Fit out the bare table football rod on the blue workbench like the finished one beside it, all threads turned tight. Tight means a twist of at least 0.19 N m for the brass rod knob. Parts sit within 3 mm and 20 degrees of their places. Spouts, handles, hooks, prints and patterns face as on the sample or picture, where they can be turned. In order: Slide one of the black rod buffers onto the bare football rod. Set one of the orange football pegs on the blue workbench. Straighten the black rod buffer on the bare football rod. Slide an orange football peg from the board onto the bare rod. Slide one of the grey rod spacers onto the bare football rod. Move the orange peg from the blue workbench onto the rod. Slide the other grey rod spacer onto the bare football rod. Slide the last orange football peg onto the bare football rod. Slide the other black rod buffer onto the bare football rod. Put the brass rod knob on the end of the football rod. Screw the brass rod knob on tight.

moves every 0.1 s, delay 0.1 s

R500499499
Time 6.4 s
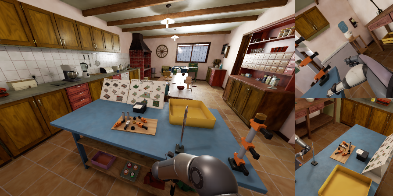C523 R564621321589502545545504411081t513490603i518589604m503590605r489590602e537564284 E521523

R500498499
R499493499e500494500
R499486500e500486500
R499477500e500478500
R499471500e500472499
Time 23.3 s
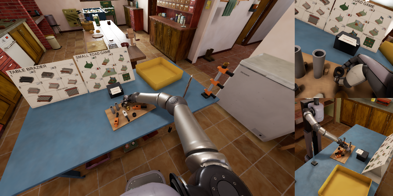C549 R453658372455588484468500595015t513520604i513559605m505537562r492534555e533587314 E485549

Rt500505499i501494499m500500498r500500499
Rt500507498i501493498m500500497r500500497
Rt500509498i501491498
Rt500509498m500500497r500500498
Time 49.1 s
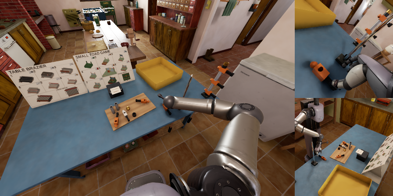C549 R548646356487597519584500555030t513510604i513569605m506537562r492534555e590576291 E485549

R534489485509479508500
R534490488509479508500
R535491493509479508500
R536492497509479509500e521502445
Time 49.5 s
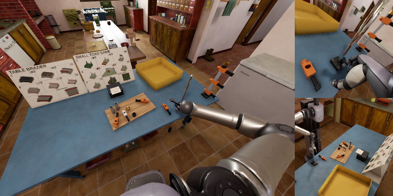C549 R559643352473593524568501573030t513510604i513569605m506537562r492534555e602577271 E485549

R537493503508479509500
R537494507507479510500
R534494511507480510500
R530495513506482510500
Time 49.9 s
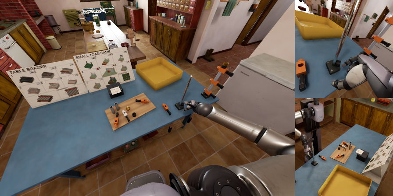C549 R570642354457587522549502587030t513510604i513569605m506537562r492534555e606577258 E485549

R525496515506483509500
R520498518505485508500
R515500519504487508500
R511501521504488508500
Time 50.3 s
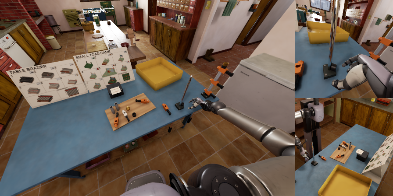C549 R578641359445581517532502595030t513510604i513569605m506537562r492534555e606577260 E485549

R508503523503487508500
R505502523504487507500
R503500519503489506500
R501498514503493504500
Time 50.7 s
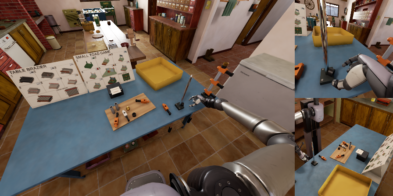C549 R580642365436576511519501598030t513510604i513569605m506537562r492534555e603578270 E485549

R500498508502496502500
R499499504
hold
hold
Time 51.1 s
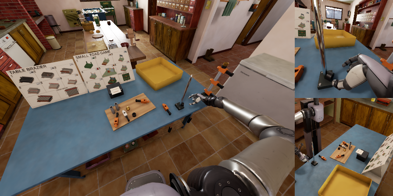C549 R580642368434575510516500599030t513510604i513569605m506537562r492534555e601578273 E485549

hold
R496502500t500503500i500498500
R494506501t500504500i500497500
R490512502500501500500t500508499i500492499m500500498r500500498
R486518502500502500500t500502500i500498500m499500500r499500500
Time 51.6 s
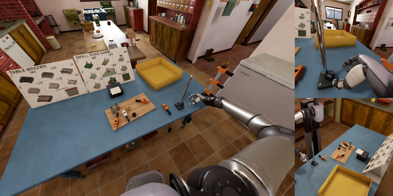C549 R579643368434575510516500599026t513513604i513566605m506537562r492534555e601578275 E485549

R484521503t500499500i500501500r500500501
R483522503500502500500m500500501
R485519503
R487516502t500504500i500496500
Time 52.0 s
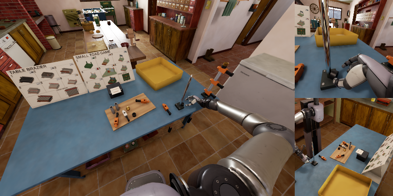C549 R575650369434574512517500598025t513513604i513565605m505537562r492534556e599580278 E485549

R490511501t500505500i500495500
R493507501i500495500
R496503500t500504500i500495500
Rt500504500i500495500
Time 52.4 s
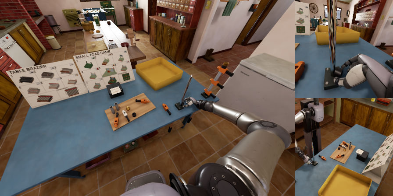C549 R572654370434574512518500598018t513518604i513560605m505537562r492534556e598581280 E485549

Ri500495500
Rt500501500i500499500
Rt500505499i501495499m500500499r500500499
Rt500509498i501491497m500500497r500500497
Rt500511498i501489497
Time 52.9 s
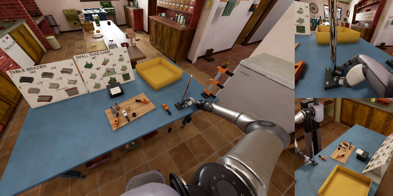C549 R571655370434574512518500598015t513520604i513558605m505537562r492534555e598581280 E485549

Rt500511497i501489497m500500497r500500497
Rm500500497
Rr500500498
R500498499t501511498m500500497r500500498
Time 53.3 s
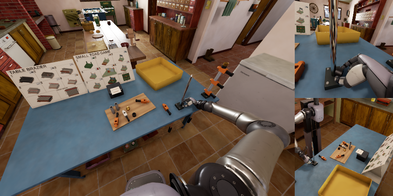C549 R571655370434574512518500598014t513520604i513557605m506537558r492534552e598581280 E485549

R501495499500500499500
R504489499500500498500m500500498r500500498
R507482498499500496500m500500498r500500498
R509473498499500494500
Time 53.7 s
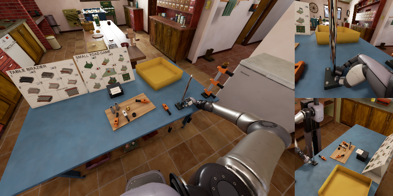C549 R572653369435575512518500598014t513520604i513557605m506537555r492534549e599579279 E485549

R509464497498499491500
R508457497498498488500m500501499r500501499
R506452497497498486500
R506449498497498483500
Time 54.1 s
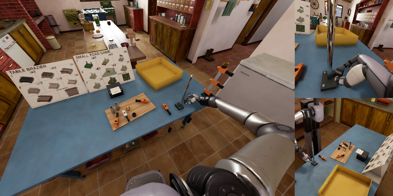C549 R575642369443582509516500599014t513520604i513557605m506537553r492534548e602576273 E485549

R506443498497498481500
R506436499497497478500r500501499
R506431498498497476500
R505429498498497475500
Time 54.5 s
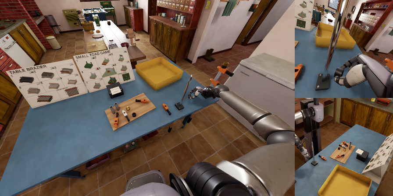C549 R578623368461592504513501599015t513520604i513557605m506538553r492535547e603576269 E485549

R504429497498497475500
R503430497497496476500
R502434497497496476500
R500439498498495476500
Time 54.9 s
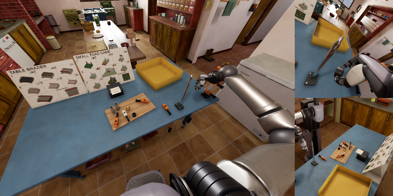C549 R580601367488599501509500600015t513520604i513557605m506538553r492536547e602570272 E485549

R496449499499495476500
R493459499499495476500
R490470500499495476500
R488478501499495476500
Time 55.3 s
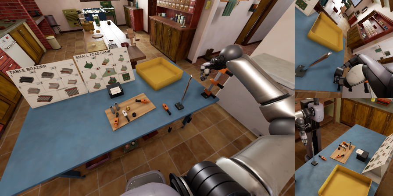C549 R580584367515599500503500600015t513520604i513557605m506538553r492536547e598563277 E485549

R486484501500495476500e490488513
R485486501500495476500
R484488501501495477500
R483489501501495477500
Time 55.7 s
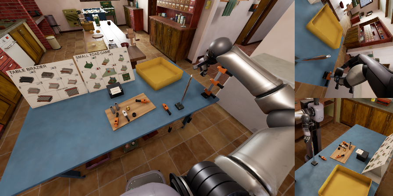C549 R577579367541591501497500600015t513520604i513557605m506538553r492536547e595558281 E485549

R481492501501496477500
R478495502501497478500
R476500503501498480500
R475503504502498483500
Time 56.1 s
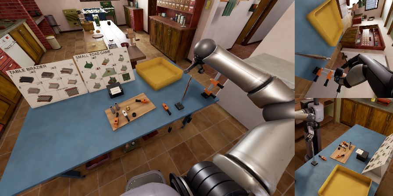C549 R572576368563578504493500600015t513520604i513557605m506538553r492536547e591554285 E485549

R479504503501499487500
R484503502501500492500
R490502500500500495500
hold
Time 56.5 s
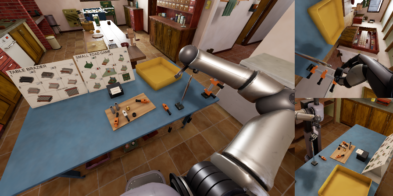C549 R566577369573568506492500600015t513520604i513557605m506538553r492536547e587551289 E485549

R497500499
hold
hold
R497500499t502514497i502488497
R496501499t502515496i502486496
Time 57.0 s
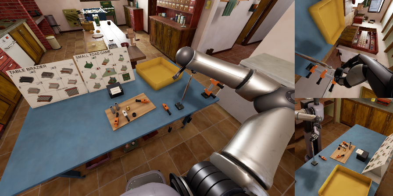C549 R565577369574567506492500600015t513520604i513557605m506538553r492536547e587551289 E485549

R495505499t502515496i502485496
R495509499t501515496
R496513500
R498517500
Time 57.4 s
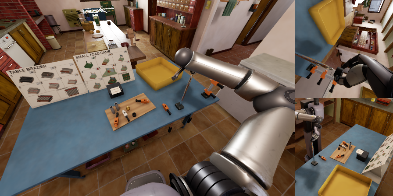C549 R564579369574567506492500600014t514521604i513557605m506538553r492536547e586551290 E485549

R499519499
R499522499
R499527499
R499534499e502514504
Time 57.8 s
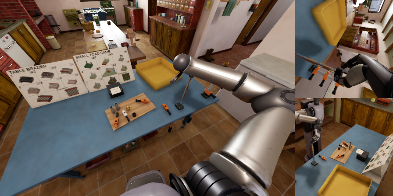C549 R564586370574567506492500600014t514521604i513557605m506538553r492536547e586553290 E485549

R499542499
R499550499
R498554499
R498557499
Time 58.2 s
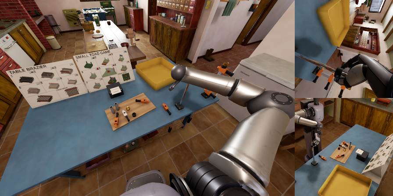C549 R564600370574567506492500600014t513521604i513557605m506538553r492536547e587558292 E485549

R498557499
R498558499
R498558499e492518512
R499558499
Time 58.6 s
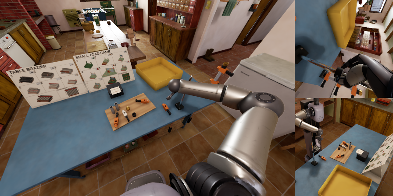C549 R564620370574567506492500600014t513521604i513557605m506538553r492536547e584563296 E485549

R499557499
R499557499
R498556499
R498554499
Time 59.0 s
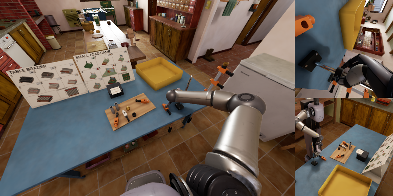C549 R564639369574567506492501600014t513521604i513557605m506538553r492536547e580569300 E485549

R498546499e486522512
R498536499
R499523499
R499513499501500500500
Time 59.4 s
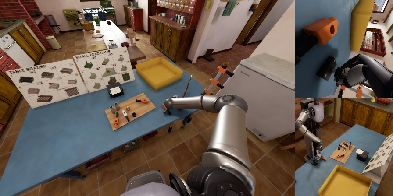C549 R564654369574567506492501600014t513521604i513557605m506538553r492536547e575575304 E485549

R499506499
hold
hold
hold
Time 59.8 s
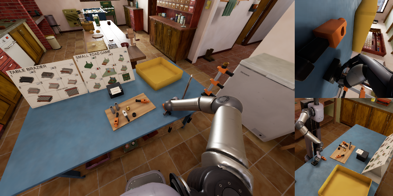C549 R564656370574567506492500600014t512521604i512557605m506538553r492536547e575576304 E485549

R499500499500499500500t501508498i501492498
Rt501500500i500499500
Rt500499500i500501500
R498499499t500497500i500503500
R496497499t500496500i500503500
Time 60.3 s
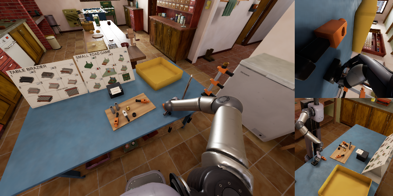C549 R564656369574567507491500600017t512519604i512559605m506538553r492536547e575576304 E485549

R492494499t501493500i501507500m500499502r500499502
R485489498m500500505r500499504
R478484498i500504500m500500505r500499506
R468479500500501501500m500500505
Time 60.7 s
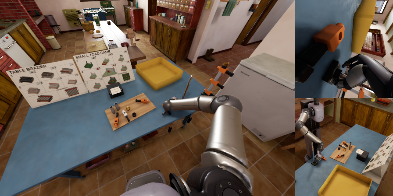C549 R560654369574567507491500600027t513512604i513566605m506537557r492534551e574575305 E485549

R459476502499502503500m500499504r500499504
R450474505499504506500m500499504e477492512
R444474507499505508500r500500502e473495513
R440474510500506510500
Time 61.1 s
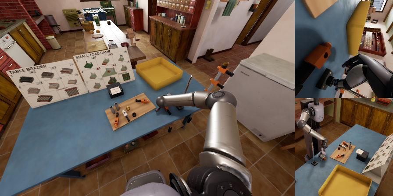C549 R545646371570571504495500600027t513512604i512566605m506536562r492534555e567572308 E485549

R437474511500506511500
R435474512500506512500
R435475512500506512500
R435477512500506512500e456499510
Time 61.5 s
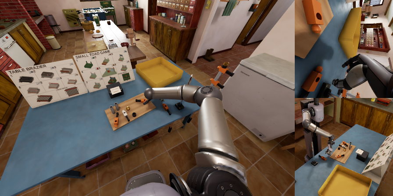C549 R524638375561580499502500600027t513512604i512566605m506536562r492534555e554570313 E485549

R436481512501506512500e455504508
R438490511501506512500
R441500510501506511500
R447510508501505510500
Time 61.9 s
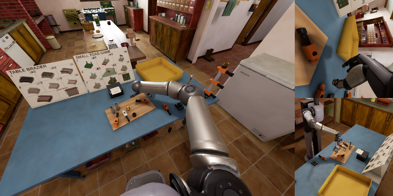C549 R504635379549587495509500600027t513512604i512566605m506536562r492534555e539572315 E485549

R455516506501504509500
R467516504501503507500
R478512502501502505500
R488506501
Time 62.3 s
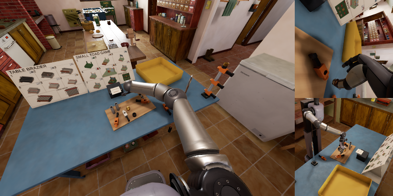C549 R491640381542591494513501599027t513512604i512566605m506536562r492534555e527577314 E485549

R493503500
R497501499
hold
hold
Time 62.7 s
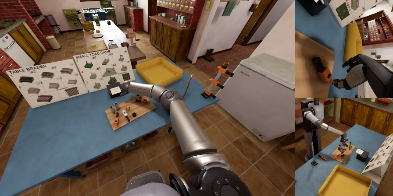C549 R489641381541591494513500599027t513512604i512566605m506536562r492534555e525578314 E485549

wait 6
R500502498t500502500i501498500
R501507498t500507499i501494499m500500499r500500499
R501515497t500501500i500499500m500501500r499500500
R501522497500499500500t500505500i500495500m500500499e501514498
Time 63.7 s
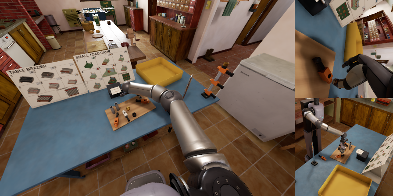C549 R490642381541591494513500599021t513516604i513563605m506536562r492534555e525579314 E485549

R500527497500498500500t500500501i499500500m500500501r500500501
R500528497t500503500i500496500m499500500
R500525497t500499500i500501500m500500501
R500521497501499500500t500504500i500497500
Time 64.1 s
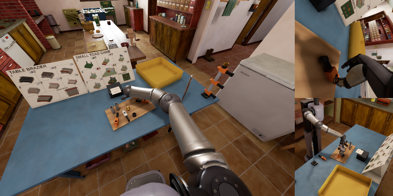C549 R490651380541591495512501599019t513517604i513561605m505536562r492534556e524584313 E485549

R500515498t500505500i500495500
R499509499
R499505499t500505500i500495500
Ri500495500
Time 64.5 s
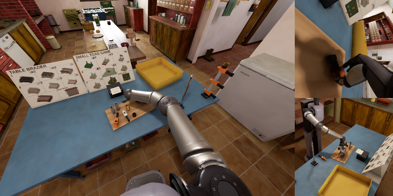C549 R490656380541591495511500599013t513521605i513557605m506536563r492534556e523586313 E485549

Rt500501500i500498500
Rt500505498i501494498m500500498r500500499
Rt501510497i502490497m500500497r500500497
R500500499t501511497i502489497
Rt501511497m500500497r500500498
Rm500500497r500500498
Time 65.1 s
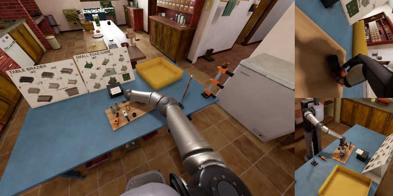C549 R490657380541591496511500599010t513523604i513555605m506537559r492534553e523587313 E485549

Rr500500498
Ri501489497m500500497r500500498
R500497499
R500494499m500500497r500500498
R501487499500499500500
R502478498500498500500
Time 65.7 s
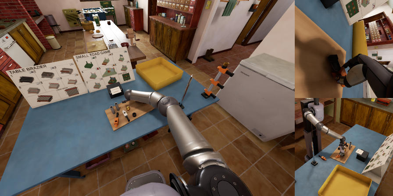C549 R490656380541591496511500599010t513523604i513555605m506537555r492534550e524585313 E485549

R506470497500495500500m500501499r500501498e524482506
R511464496500490500500
R517460495500485500500
R522459494500481500500
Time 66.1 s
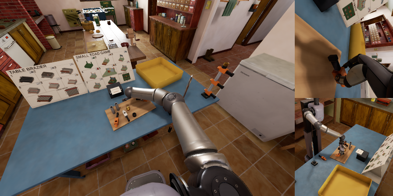C549 R492647379541591498504500600010t513523604i513555605m506537553r492535548e534578315 E485549

R525459493500478500500m500500499r500501499
R527460491500476500500
R528461491500476500500
R528461491500476500500e556482484
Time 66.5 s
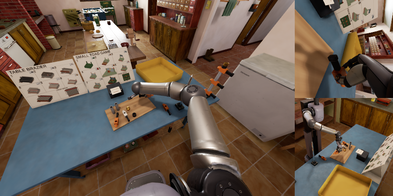C549 R501634378540591509479500598010t513523604i513555605m506538553r492536547e552568313 E485549

R527461491500476500500
R527460492500475500500
R528460492500475500500
R528460492500475500500
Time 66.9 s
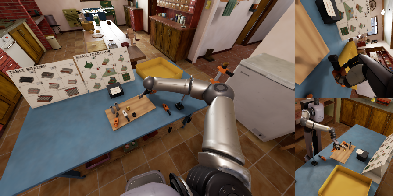C549 R510621376536591519453500588010t513523604i513555605m506537552r492536547e569563306 E485549

R528460492500475500500
R528461492500475500500
R528461493500475500500
R528460493500475500500
